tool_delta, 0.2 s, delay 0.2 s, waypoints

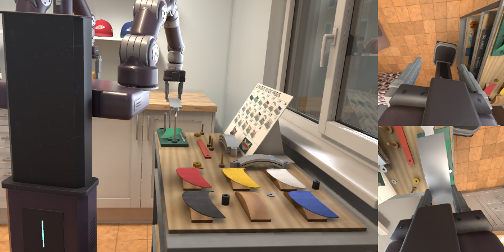R -57 250 1569, -1 100 -1, -99 -1 -16, 50. L -428 165 1480, 0 100 0, 99 0 -13, 94. Base. Camera 455, 1 24 97, 100 -6 0

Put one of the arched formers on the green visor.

R500500507501499499490 L500499500500500500500 B500500500
